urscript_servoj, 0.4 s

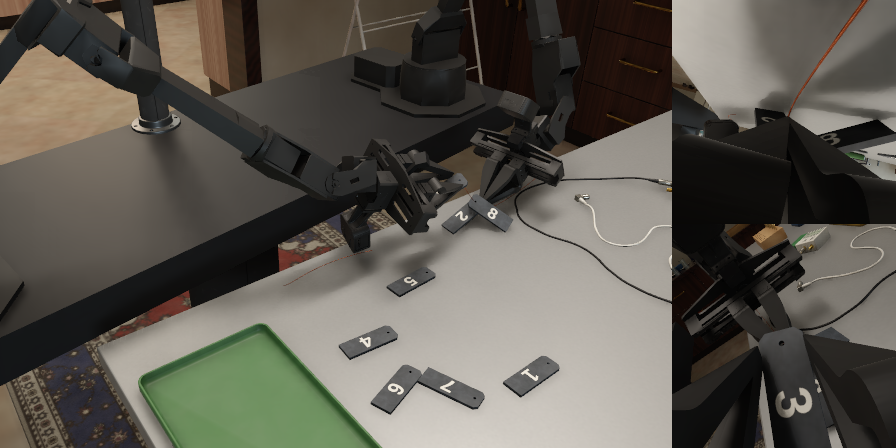R joints 59 45 85 -32 -28 -139, 359 138 87, 26 93 -25, 91 -32 -27, 24. L joints 14 26 128 87 56 -149, 366 221 26, -1 -85 -52, 100 0 -1, 0. Camera 824 -529 535, -61 58 -54, 69 72 0
servoj([1.0375, 0.7860, 1.4772, -0.5634, -0.4961, -2.4229]) # right
rq_move(162) # right
servoj([0.2417, 0.4575, 2.2365, 1.5150, 0.9807, -2.6015]) # left
rq_move(255) # left

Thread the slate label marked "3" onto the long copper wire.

servoj([1.0404, 0.7953, 1.4625, -0.5634, -0.4925, -2.4225]) # right
rq_move(200) # right
